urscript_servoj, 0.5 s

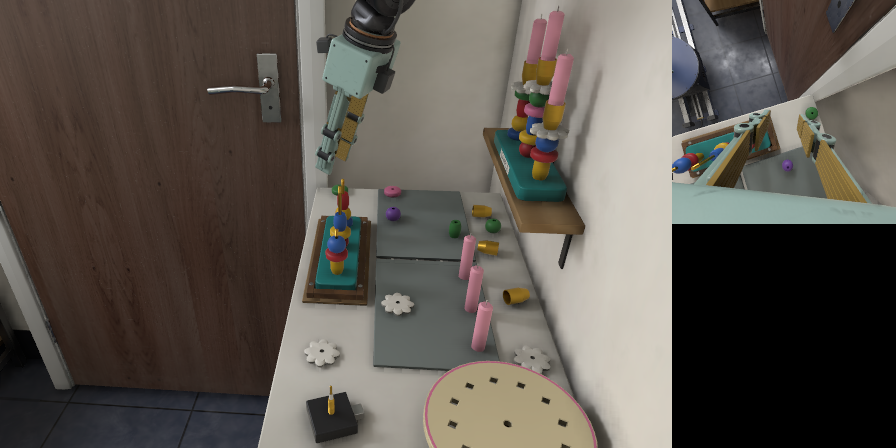R joints -44 56 74 19 57 57, 628 707 141, -26 13 -96, 42 91 1, 55. Torso joints 158. Base. Camera 711 -254 599, -7 84 -54, 100 8 -1
servoj([-0.7684, 0.9757, 1.2935, 0.3325, 0.9956, 1.0033])
rq_move(175)
set_torso([0.158])
set_base([0.000, 0.000, 0.0000])

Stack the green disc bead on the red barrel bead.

servoj([-0.7792, 1.1430, 1.1023, 0.5145, 1.0274, 1.1154])
set_base([0.000, 0.000, 0.0002])
